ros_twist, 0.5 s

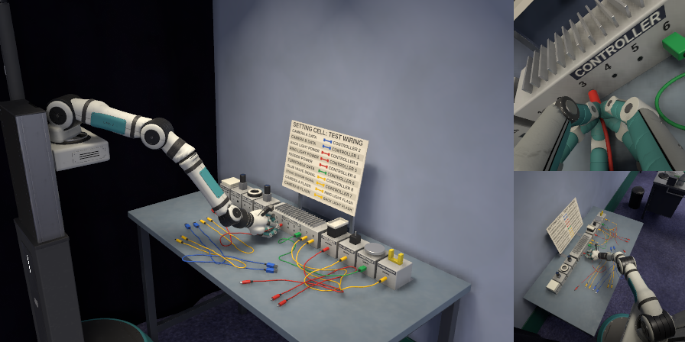R 684 -465 856, 89 0 -45, -45 0 -89, 4, tips 0 -7 144, 8 -1 145, 6 9 146, -7 9 146, -9 -1 145. Base. Camera -485 -1812 1748, 59 73 -34, 78 -63 0

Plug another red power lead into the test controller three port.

twist: {linear: {x: 0.018, y: -0.001, z: 0.005}, angular: {x: 0.00, y: 0.00, z: 0.00}}
gripper: {position: 0.000}
thumb: {thumb_x: 0.000, thumb_y: 0.002, thumb_z: -0.001}
index: {index_x: 0.000, index_y: 0.000, index_z: -0.002}
middle: {middle_x: 0.000, middle_y: 0.000, middle_z: -0.002}
ring: {ring_x: 0.000, ring_y: 0.000, ring_z: 0.000}
little: {little_x: 0.000, little_y: 0.000, little_z: 0.000}
cmd_vel: {linear: {x: 0.000, y: 0.000}, angular: {z: 0.000}}
